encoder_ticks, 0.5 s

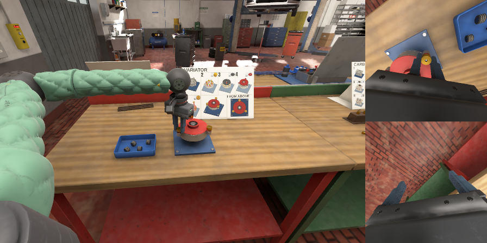R joints 114 78 -99 107 -81 102 -151, 660 -560 223, 0 0 -100, 0 100 0, 110. L joints 102 69 -98 125 -85 90 -128, 616 347 108, 0 0 -100, 5 100 0, 23. Torso joints 622. Head 31 32. Camera 137 45 503, 72 43 -54, 51 -86 0
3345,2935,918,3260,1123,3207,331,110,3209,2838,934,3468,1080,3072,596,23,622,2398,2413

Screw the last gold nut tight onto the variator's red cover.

3344,2936,917,3261,1123,3206,331,110,3199,2838,944,3468,1079,3075,299,38,623,2397,2413
